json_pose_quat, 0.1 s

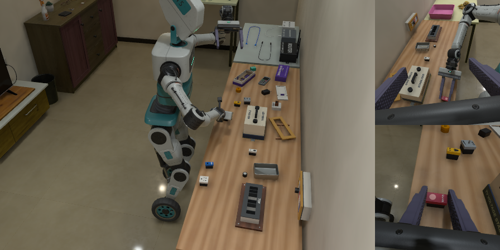R 353 -25 40, 14 81 -57, 98 -17 0, 42. L 355 81 450, 14 -85 -51, -98 -20 6, 128. Base. Camera 421 -1926 1339, -13 80 -59, 99 15 -2
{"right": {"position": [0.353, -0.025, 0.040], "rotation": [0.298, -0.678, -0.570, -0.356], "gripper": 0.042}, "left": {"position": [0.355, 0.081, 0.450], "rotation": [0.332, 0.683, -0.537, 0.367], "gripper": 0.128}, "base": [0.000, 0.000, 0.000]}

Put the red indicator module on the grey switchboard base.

{"right": {"position": [0.353, -0.026, 0.047], "rotation": [0.297, -0.679, -0.570, -0.356], "gripper": 0.032}}
